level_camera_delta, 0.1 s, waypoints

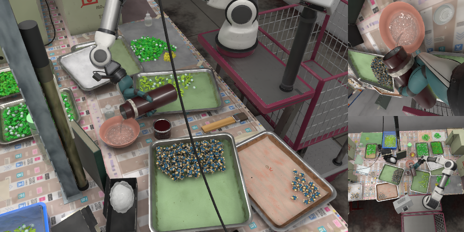R -82 778 820, 87 2 -50, -4 100 -3, 44, tips 16 16 123, 21 73 125, 5 77 125, -13 83 121. Camera 887, 0 71 71, 100 0 0

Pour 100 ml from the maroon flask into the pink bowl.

R502505502491500514485t504536491i500478495m500487496r500493499
